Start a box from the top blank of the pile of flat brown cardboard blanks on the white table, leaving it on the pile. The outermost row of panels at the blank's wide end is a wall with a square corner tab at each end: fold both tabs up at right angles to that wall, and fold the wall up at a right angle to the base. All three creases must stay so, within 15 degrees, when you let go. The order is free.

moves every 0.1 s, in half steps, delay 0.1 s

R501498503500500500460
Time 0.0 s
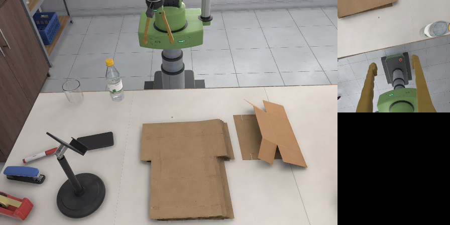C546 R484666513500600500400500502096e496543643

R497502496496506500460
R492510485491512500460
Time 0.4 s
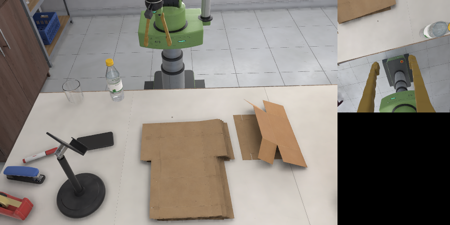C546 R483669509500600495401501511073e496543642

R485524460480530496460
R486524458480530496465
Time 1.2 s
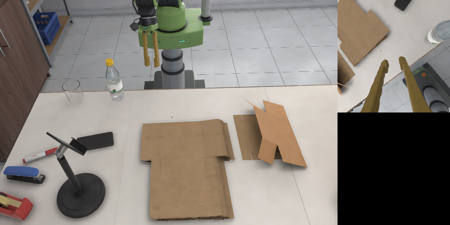C546 R476681490501594465417521552030e494544630

R484522462479528489500
R484522462480528487500
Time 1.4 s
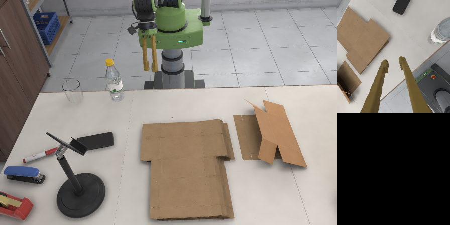C546 R474684485501590457424529559030e493544626

R488522464479528484500
R488524464479526484500
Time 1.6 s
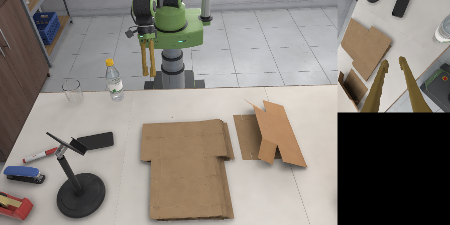C546 R473688480502586449435540565030e492545622

R487522466479526484500
R485522465480526482500
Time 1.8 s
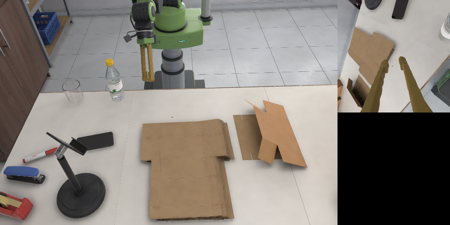C546 R472690477502583444442547567030e491546616

R489522467481524481500
R488522468481524481500
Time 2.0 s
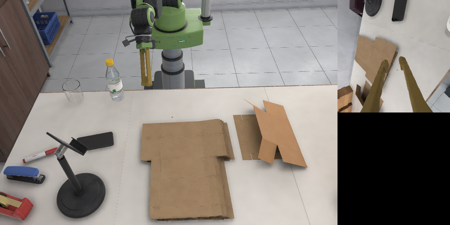C546 R470693472502578438452556568030e489547611

R488522471479524480500
R488522471479522480500
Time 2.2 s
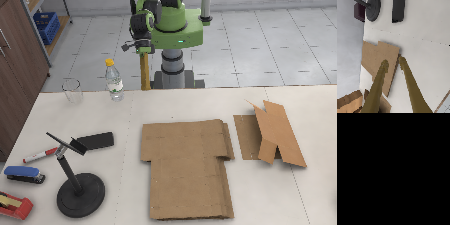C546 R469696469502573431464564567030e488549604

R488522471480520478500
R488520471481520476500
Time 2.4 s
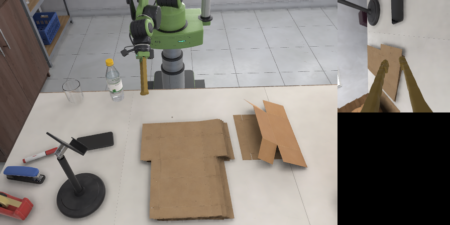C546 R468698465502567426475572565030e485551597

R490520472481520476500
R491520475481518476500
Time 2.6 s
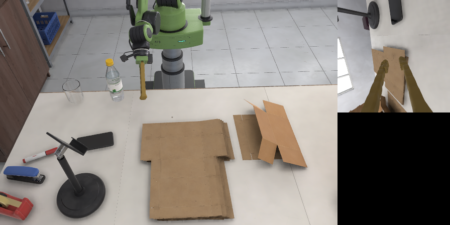C546 R467701462502561421487579561030e483554591

R492520477481514481500
R492520477481508490500
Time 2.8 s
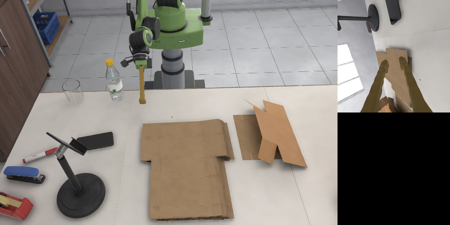C546 R466703459502555417497583555030e481557583

R493518480482502495500
R493514487485500499500
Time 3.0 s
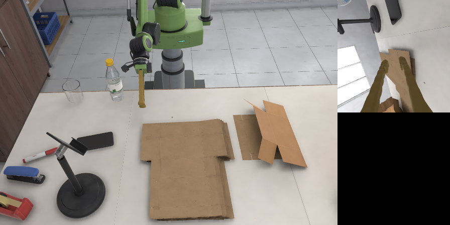C546 R465706456502548412499588548030e479562577

R496506495
hold
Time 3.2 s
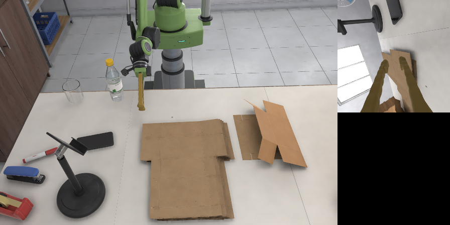C546 R465707456502546411499589546030e478564573

R499498502500500500500
hold
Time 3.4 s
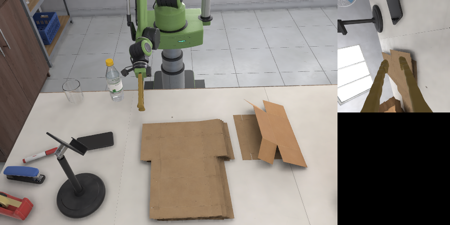C546 R464707456502546411499589546030e478564573

hold
hold
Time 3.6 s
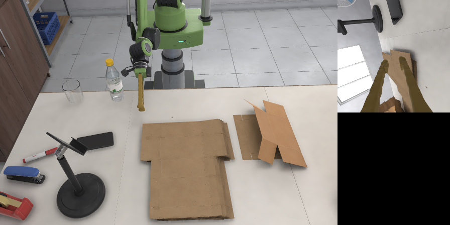C546 R464707456502546411499589546030e478564573

hold
R500496504
